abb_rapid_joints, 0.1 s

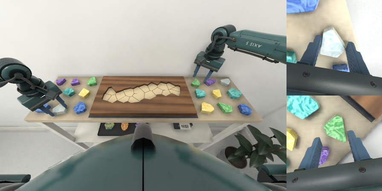R joints 96 47 -101 79 -85 83 -107, 543 -305 56, 1 0 -100, 66 75 1, 49. L joints 82 83 -90 118 -95 84 -89, 362 382 26, 1 1 -100, -83 56 0, 46. Torso joints 350. Base. Head 0 50. Camera 106 0 423, 64 0 -77, 0 -100 0
T_ROB_R: MoveAbsJ [95.9,47.0,-101.4,78.7,-84.8,83.5,-107.3], vmax, fine, tool0;
T_ROB_R: g_MoveTo 48.5;
T_ROB_L: MoveAbsJ [82.5,83.4,-90.0,118.1,-94.9,83.8,-89.1], vmax, fine, tool0;
T_ROB_L: g_MoveTo 46.3;
Set_torso [349.8];
Set_base [0.0,0.0,0.0];
Set_head [0.0,50.0];

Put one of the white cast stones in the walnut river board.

T_ROB_L: g_MoveTo 38.9;
Set_base [-0.2,0.0,0.0];
